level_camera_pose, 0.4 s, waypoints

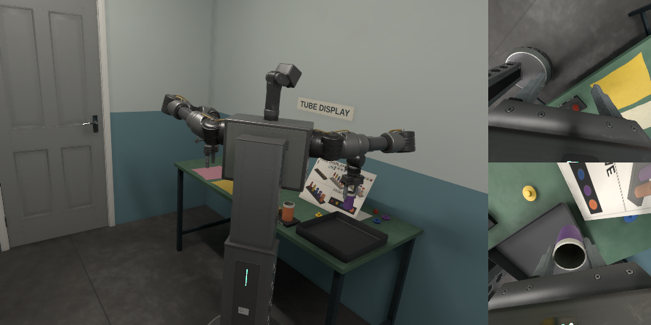R 615 664 1664, 1 100 0, 94 -1 34, 50. L -156 604 1883, 0 100 0, 25 0 97, 88. Base. Camera 1636, 2 30 95, 100 -7 0
R654666666501600500594499534050 L461651721500600500525500597088 B500500500

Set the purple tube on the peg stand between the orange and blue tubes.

R620665683500600500590500544046
